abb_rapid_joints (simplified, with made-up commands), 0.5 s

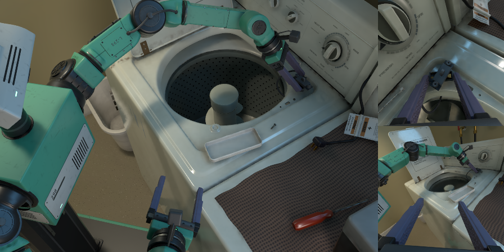R joints 45 40 -28 95 -60 81 -39, 412 -19 174, -13 94 -30, 95 3 -32, 73. L joints -60 123 21 51 -22 39 -42, 622 477 21, 60 -4 -80, -6 -100 0, 51. Torso joints 706. Camera 614 -422 979, -22 56 -80, 96 25 -9
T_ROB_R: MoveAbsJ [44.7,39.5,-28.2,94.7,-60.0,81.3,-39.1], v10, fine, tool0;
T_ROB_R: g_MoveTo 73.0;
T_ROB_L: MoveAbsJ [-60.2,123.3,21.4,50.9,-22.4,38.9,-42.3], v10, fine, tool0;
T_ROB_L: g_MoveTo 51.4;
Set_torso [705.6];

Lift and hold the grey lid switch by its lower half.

T_ROB_R: MoveAbsJ [53.4,31.3,-39.2,93.1,-74.5,72.4,-32.4], v200, fine, tool0;
T_ROB_R: g_MoveTo 52.0;
T_ROB_L: MoveAbsJ [-55.6,121.0,22.0,52.3,-21.8,46.5,-52.9], v80, fine, tool0;
T_ROB_L: g_MoveTo 45.7;
